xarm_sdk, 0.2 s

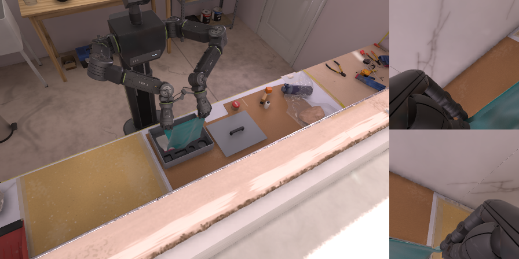R 603 -88 280, 1 3 -100, 89 -46 0, 0, tips 12 37 105, 19 41 105, 5 36 105, -11 38 102, -24 40 92. L 615 86 279, -1 -4 -100, -100 2 1, 0, tips 14 -30 106, 19 -42 105, 2 -38 106, -11 -38 102, -24 -40 92. Base. Camera 1197 -383 1248, -45 34 -83, 52 85 7
right.set_servo_cartesian([603.2, -88.2, 280.2, -179.7, -2.0, 62.6])
right.set_gripper_position(0)
right.move_thumb(12.2, 36.8, 105.1)
right.move_index(19.2, 41.2, 105.2)
right.move_middle(4.6, 36.1, 104.6)
right.move_ring(-10.8, 38.3, 102.1)
right.move_little(-23.5, 39.5, 91.8)
left.set_servo_cartesian([615.5, 85.7, 279.5, 179.6, -2.0, -91.0])
left.set_gripper_position(0)
left.move_thumb(14.2, -30.1, 105.6)
left.move_index(18.9, -41.7, 105.4)
left.move_middle(2.5, -38.5, 105.6)
left.move_ring(-11.0, -38.0, 101.8)
left.move_little(-23.5, -40.1, 91.9)
base.move(0.0, 0.0, 0.0)

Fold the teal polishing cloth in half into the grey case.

right.set_servo_cartesian([603.4, -88.8, 280.1, -179.7, -1.9, 62.3])
right.move_thumb(14.3, 54.9, 97.8)
right.move_index(16.5, 30.9, 100.7)
right.move_middle(4.0, 32.5, 102.5)
right.move_ring(-10.8, 39.1, 102.1)
right.move_little(-23.5, 40.2, 91.8)
left.set_servo_cartesian([615.8, 85.9, 279.8, 179.7, -2.0, -91.0])
left.move_thumb(14.6, -51.3, 97.7)
left.move_index(16.3, -30.2, 100.6)
left.move_middle(4.4, -33.8, 102.3)
left.move_ring(-10.9, -38.3, 102.2)
left.move_little(-23.4, -40.8, 91.9)
